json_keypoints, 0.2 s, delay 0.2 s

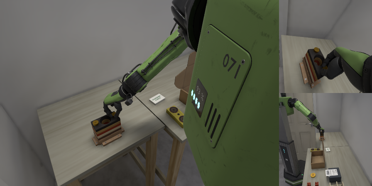R 294 -426 123, 2 0 -100, 93 -37 2, 7, tips 19 38 123, 23 57 123, 6 63 125, -10 43 56. Base. Camera 212 136 686, -5 -78 -62, -100 8 -2
{"arm": {"points": [291.1, -425.4, 243.1, 281.3, -420.6, 122.8, 306.2, -430.6, 123.4], "thumb": [19.3, 38.2, 122.7], "index": [23.3, 57.1, 123.4], "middle": [5.5, 63.0, 125.1], "ring": [-10.3, 42.9, 55.6]}, "base": [0.0, 0.0, 0.000]}

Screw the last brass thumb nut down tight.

{"arm": {"points": [290.5, -427.4, 240.9, 283.7, -423.7, 120.8, 302.3, -431.0, 121.1], "thumb": [16.6, 49.3, 118.5], "index": [22.6, 55.6, 122.6], "middle": [5.6, 55.2, 121.9], "ring": [-10.3, 42.9, 55.4]}, "base": [-0.1, 0.0, -0.001]}
